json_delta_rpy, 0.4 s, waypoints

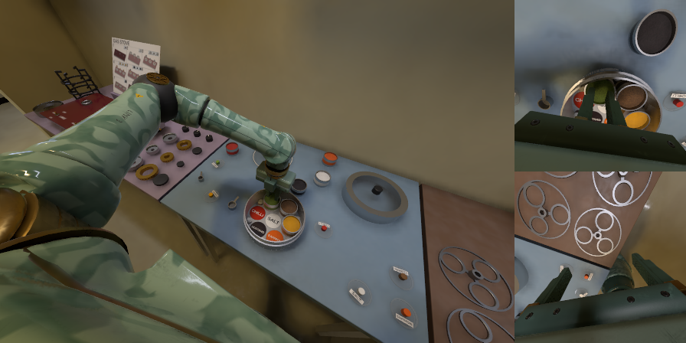R 339 -401 178, -1 0 -100, -82 -58 1, 110. L 454 167 65, 0 1 -100, 0 -100 -1, 20. Base. Camera 127 40 557, 59 34 -73, 50 -87 0

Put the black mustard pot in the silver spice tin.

{"right": {"position": {"x": -0.3, "y": 0.0, "z": 0.1}}, "left": {"position": {"x": 48.4, "y": -25.5, "z": 29.8}}}
